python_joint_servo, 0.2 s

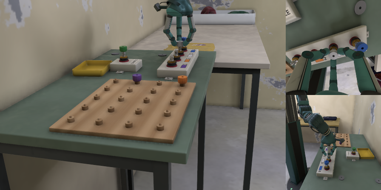R joints 39 28 66 40 -99 86, 470 -224 81, 0 0 -100, -49 -87 0, 26, tips 0 -21 152, 18 11 152, -19 11 152. Torso joints 828. Base. Camera -71 785 292, 54 -77 -34, -82 -57 -4
arm.servo_j([0.676, 0.492, 1.148, 0.698, -1.727, 1.493])
arm.gripper.move(0.026)
arm.move_thumb(0.000, -0.021, 0.152)
arm.move_index(0.018, 0.011, 0.152)
arm.move_middle(-0.019, 0.011, 0.152)
torso.move(0.828)
base.move(0.000, 0.000, 0.000)

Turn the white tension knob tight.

arm.servo_j([0.676, 0.493, 1.148, 0.697, -1.726, 1.494])
arm.gripper.move(0.008)
arm.move_thumb(0.000, -0.015, 0.150)
arm.move_index(0.011, 0.006, 0.149)
arm.move_middle(-0.011, 0.007, 0.149)
